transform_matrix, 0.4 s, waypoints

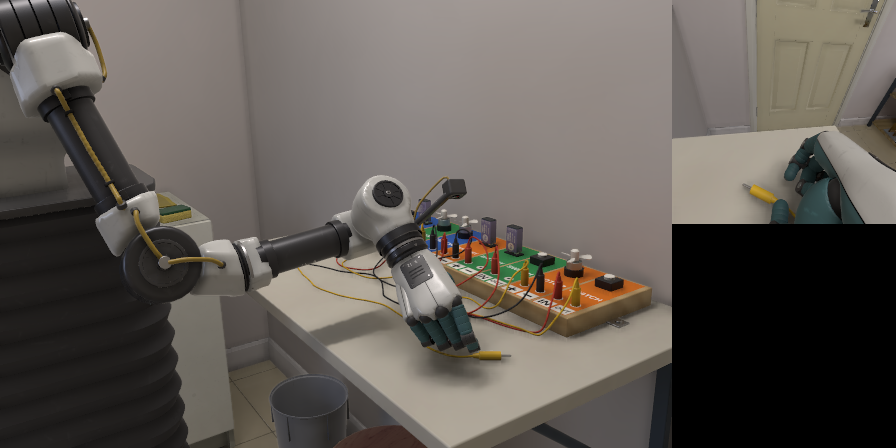R 437 -523 886, 42 -24 -87, -50 -87 0, 11, tips 17 28 107, 17 66 108, 7 43 74, -10 40 66, -21 39 59. Base. Camera -55 -1060 1261, 46 84 -28, 87 -50 -5
matrix: 0.757 -0.497 0.424 0.437 -0.433 -0.868 -0.243 -0.523 0.488 0.000 -0.873 0.886; gripper: 0.011; thumb: 0.017 0.028 0.107; index: 0.017 0.066 0.108; middle: 0.007 0.043 0.074; ring: -0.010 0.040 0.066; little: -0.021 0.039 0.059
base: 0.000 0.000 0.000

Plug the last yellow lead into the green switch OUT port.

matrix: 0.741 -0.532 0.409 0.443 -0.464 -0.847 -0.260 -0.529 0.485 0.003 -0.875 0.878; gripper: 0.010; thumb: 0.017 0.029 0.107; index: 0.017 0.065 0.108; ring: -0.010 0.041 0.065
